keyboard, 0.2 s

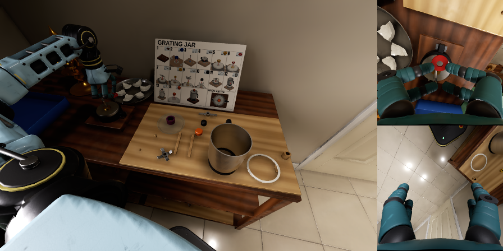R 421 146 23, 0 100 0, -48 0 88, 112, tips 19 -66 131, 19 66 131, -19 66 131, -19 -66 131. L -325 385 495, 0 100 0, 5 0 -100, 16, tips 19 16 109, 19 -17 110, -19 -11 106, -19 11 107. Base. Head 33 49. Camera 526, 0 75 66, 100 0 0

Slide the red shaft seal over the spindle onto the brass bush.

L> a38 f5 w2 q3 x15
